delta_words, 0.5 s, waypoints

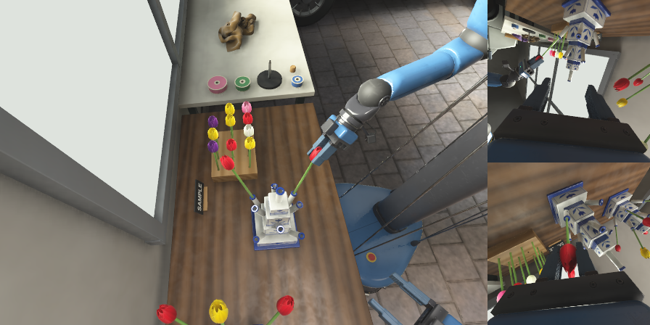R 170 634 361, -58 71 -40, 14 -40 -91, 29. L 272 624 9, -64 15 75, -76 4 -65, 67. Base. Camera 1618, -6 87 48, 100 7 0

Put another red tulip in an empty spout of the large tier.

R right 0 open 28 L away 1 tipaway 0 B500501500
